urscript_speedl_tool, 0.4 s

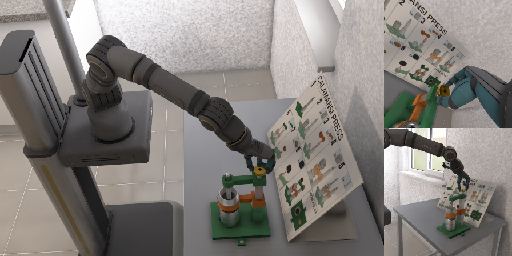R 109 842 669, 0 100 0, 97 0 -24, 15, tips 13 20 104, 12 58 105, 5 38 53. Base. Camera 1896, -5 71 70, 100 8 0

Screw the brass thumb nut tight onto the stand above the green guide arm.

speedl(in_tool([0.000, 0.000, 0.021, 0.00, 0.00, 0.00]), a=5)
rq_move(255)
set_thumb([0.000, 0.000, 0.000])
set_index([0.000, 0.000, 0.000])
set_middle([0.000, 0.000, 0.000])
set_base([0.000, 0.000, 0.000])
